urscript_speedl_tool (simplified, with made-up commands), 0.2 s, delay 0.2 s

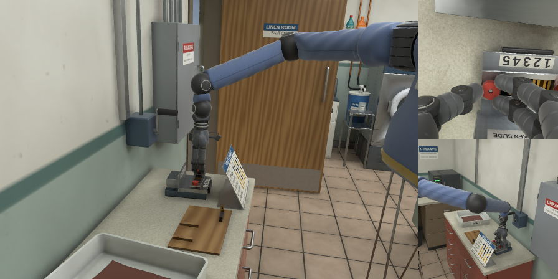R -24 562 1361, -1 100 0, -13 0 -99, 13, tips 0 -18 176, 15 18 177, -15 17 178. Camera 650, 1 30 95, 100 -3 0

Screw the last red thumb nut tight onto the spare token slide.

speedl(in_tool([0.001, -0.002, 0.001, 0.01, 0.00, 1.32]), a=5)
rq_move(255)
set_thumb([0.000, 0.000, 0.000])
set_index([0.000, 0.000, 0.000])
set_middle([0.000, 0.000, 0.000])
